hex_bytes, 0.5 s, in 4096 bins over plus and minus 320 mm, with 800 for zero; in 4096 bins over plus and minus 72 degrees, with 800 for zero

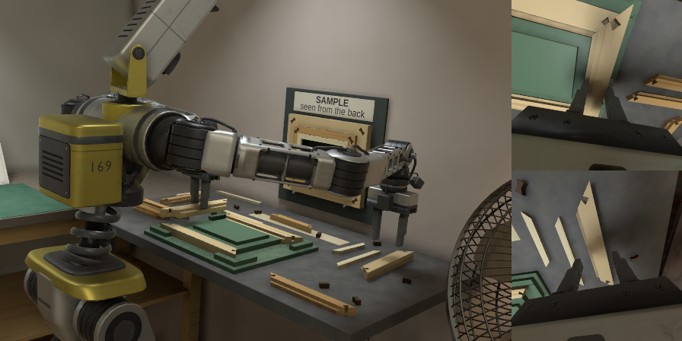R 349 402 1365, 0 100 0, 74 0 -67, 54. L -130 400 1582, 0 100 0, -70 0 72, 31. Base. Camera 1339, 1 19 98, 100 -7 0

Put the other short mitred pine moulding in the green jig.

80181B8158018007E78227FF7FF8028017FF802FF8800800800
